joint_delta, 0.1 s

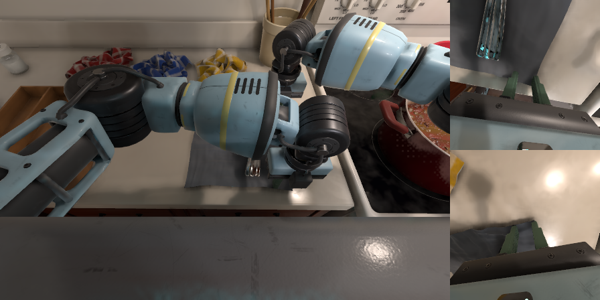R joints 106 26 -94 78 -92 84 -128, 567 -147 927, -1 0 -100, 0 -100 0, 28. L joints 102 -10 -93 91 -98 88 -79, 335 -141 927, 0 0 -100, 0 -100 0, 28. Torso joints 458. Base. Head 0 57. Camera 151 0 1361, 54 0 -84, 0 -100 0

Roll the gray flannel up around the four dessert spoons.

R497499499497499498498500 L498500497496498498497500 B500500500
